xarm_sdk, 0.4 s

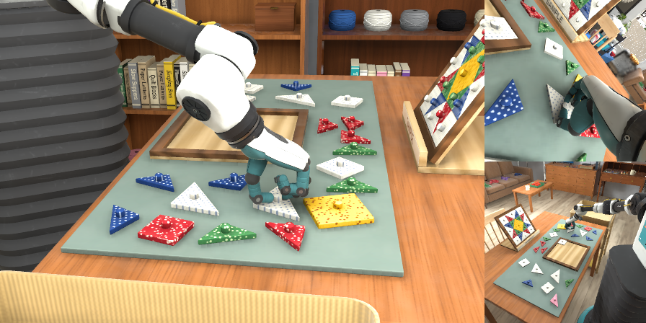R 295 -722 14, 1 0 -100, 100 -8 1, 5, tips 17 29 107, 19 56 108, 6 43 74, -10 40 66, -21 39 59. Base. Camera -15 -1432 414, 31 87 -39, 94 -34 -3
arm.set_servo_cartesian([294.7, -722.3, 13.8, 179.7, 0.1, 85.4])
arm.set_gripper_position(48)
arm.move_thumb(17.1, 29.4, 106.7)
arm.move_index(18.5, 56.3, 107.7)
arm.move_middle(6.5, 43.2, 73.8)
arm.move_ring(-10.1, 40.1, 66.0)
arm.move_little(-21.3, 39.2, 59.5)
base.move(0.0, 0.0, 0.0)

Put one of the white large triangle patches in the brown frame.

arm.set_servo_cartesian([293.8, -722.2, 18.9, 179.7, 0.1, 85.4])
arm.set_gripper_position(0)
arm.move_thumb(18.1, 34.3, 104.7)
arm.move_index(19.6, 53.4, 106.0)
arm.move_middle(6.5, 43.3, 69.1)
arm.move_ring(-10.1, 40.0, 61.3)
arm.move_little(-20.9, 39.2, 56.4)
base.move(-0.1, -0.1, 0.0)
